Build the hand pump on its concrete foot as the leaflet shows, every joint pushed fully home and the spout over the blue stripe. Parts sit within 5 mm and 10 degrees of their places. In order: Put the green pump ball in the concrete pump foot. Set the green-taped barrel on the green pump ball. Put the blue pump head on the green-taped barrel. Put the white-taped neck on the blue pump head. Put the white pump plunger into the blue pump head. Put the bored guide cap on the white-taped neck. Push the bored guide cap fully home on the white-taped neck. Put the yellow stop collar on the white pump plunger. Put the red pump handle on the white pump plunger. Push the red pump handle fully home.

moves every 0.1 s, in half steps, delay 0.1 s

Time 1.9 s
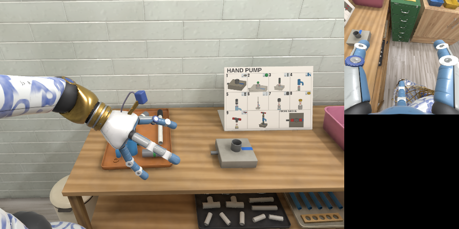C533 R491596352581558495473530409142t500418647i571541647m429541647e426531280

hold
R500496500
R500486500e500486500
R500470500e500470500
R500458500e500458500
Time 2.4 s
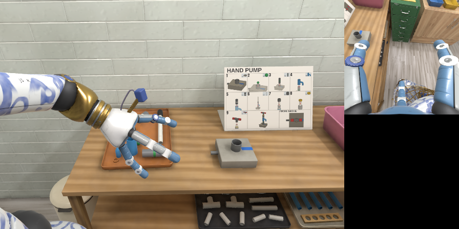C533 R491594352581558495473530409142t500418647i571541647m429541647e426531280

R500450500e501458497
R500448500e501458497
R500454500e499458498
R500456500e500458500
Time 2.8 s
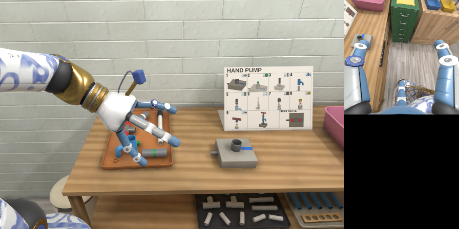C533 R491584352581558495473530408142t500418647i571541647m429541647e426522279

R500458500e500458500
R500458500e500458500
R500460500e499458503
R500460500e499458503
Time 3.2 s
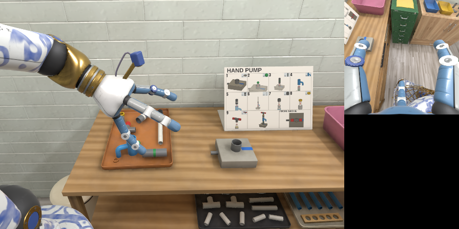C533 R491574352581558495473530409142t500418647i571541647m429541647e426511279

R500458500e500458500
R500458500e500458500
R500462500e501456502
R500472500e501458506
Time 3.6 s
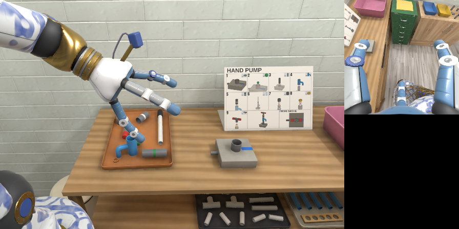C533 R491565352581558495473530409142t500418647i571541647m429541647e426502279

Re500474504
hold
hold
hold
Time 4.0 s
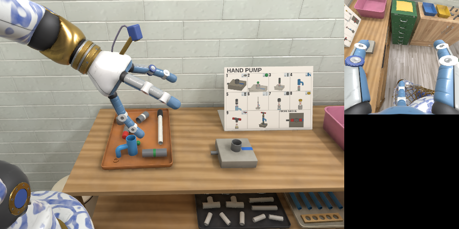C533 R490564352581558495473530409142t500418647i571541647m429541647e426498280

hold
R501498502
B504497500
B512490500
B522481500
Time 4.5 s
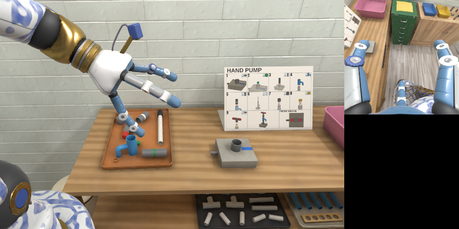C533 R492563354581558496473530409142t500418647i571541647m429541647e427498282

B531473500
B538468501
B543464501
B545462500
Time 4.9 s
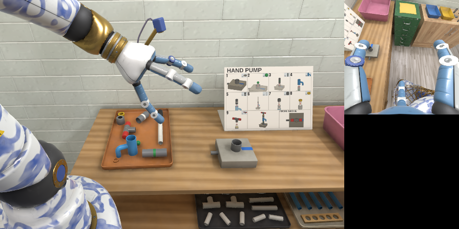C533 R504563370581558496473530409142t500418647i571541647m429541647e440498298

B544462500
B541465501
B535471501
B527478500
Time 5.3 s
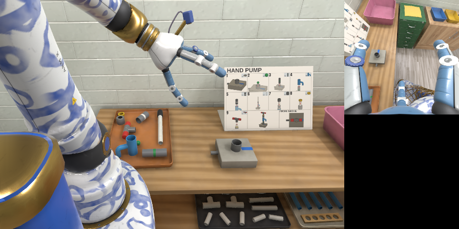C533 R519564388581559496473530408142t500418647i571541647m429541647e454498315

B517485500
R498498496
hold
hold
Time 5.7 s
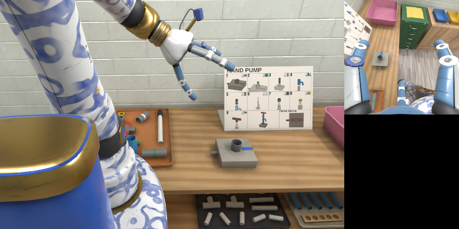C533 R522563392581559496473530408142t500418647i571541647m429541647e458498320

hold
hold
hold
hold
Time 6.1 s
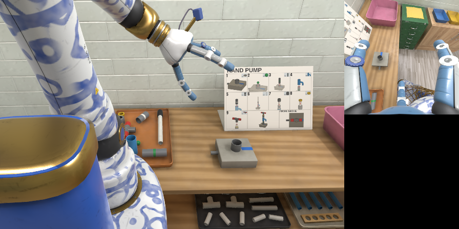C533 R522563392581558496473530408142t500418647i571541647m429541647e458499320

hold
hold
R496508504502502504500
R485526514508508512500
R470548529515516521500
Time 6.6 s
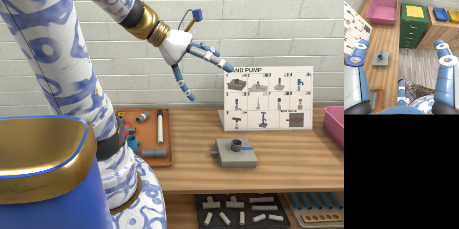C533 R521566393579561495470531410142t500418647i571541647m429541647e458498322

R453572544522526534500e497482566
R437592556529536544500e497482589
R418610568534550550500e504486606
R402618576536564554500e509492616
